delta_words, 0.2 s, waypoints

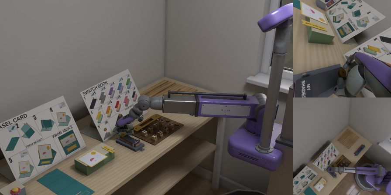R -127 1101 1734, 1 100 1, -100 1 1, 14, tips 17 24 104, 17 72 105, 7 36 86, -9 31 78, -18 32 70. Base. Camera 1135, 0 45 90, 100 0 0

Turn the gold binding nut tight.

R left 2 up 1 tipnear 1 ccw 27 close 1t500500500i500500501m500499499r500500500l500500501 B500500500
